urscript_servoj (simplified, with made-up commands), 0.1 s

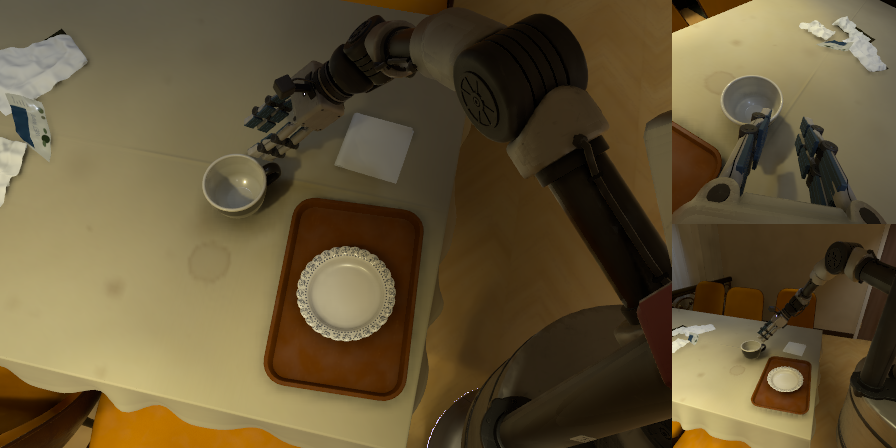R joints -44 67 72 68 45 58, 380 574 861, -27 66 -70, 92 38 1, 44. Torso joints 78. Camera -139 312 1813, 38 11 -92, 22 -97 -2
servoj([-0.7680, 1.1770, 1.2502, 1.1933, 0.7878, 1.0185])
rq_move(162)
set_torso([0.078])

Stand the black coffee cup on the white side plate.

servoj([-0.7381, 1.2098, 1.2010, 1.0836, 0.9009, 0.9912])
